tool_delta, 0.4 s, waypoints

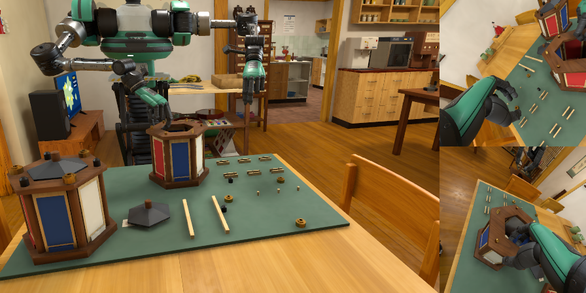R -216 269 974, -3 100 3, 97 3 -24, 36, tips 18 23 127, 25 74 126, 1 73 125, -10 41 66, -22 39 60. L 101 189 1016, 1 100 -1, 12 1 99, 26, tips 15 -26 124, 24 -67 125, 6 -68 125, -10 -40 66, -21 -39 60. Base. Camera 468, 0 34 94, 100 0 0

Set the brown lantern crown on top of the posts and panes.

R500500496500500500511t500493499i500507500m500507500r500500500l500500500 L500500500500500500501t500500500i500500500m500499500r500500500l500500500 B500500500
